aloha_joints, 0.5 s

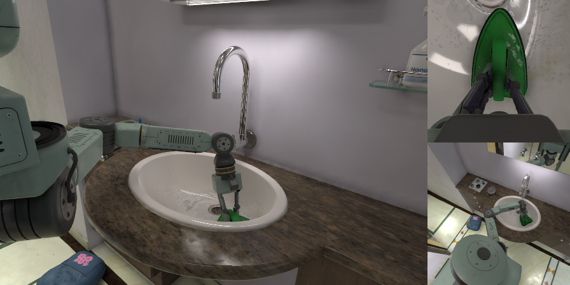R joints -53 87 96 97 77 76 84, 728 -33 740, -9 -29 -95, 81 -57 10, 19. Torso joints 617. Base. Camera 139 -419 1269, 73 58 -36, 63 -77 4
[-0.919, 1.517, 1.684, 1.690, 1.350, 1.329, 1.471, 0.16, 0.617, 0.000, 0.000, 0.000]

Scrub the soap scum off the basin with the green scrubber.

[-0.970, 1.517, 1.707, 1.684, 1.519, 1.147, 1.267, 0.01, 0.617, 0.000, 0.000, 0.000]
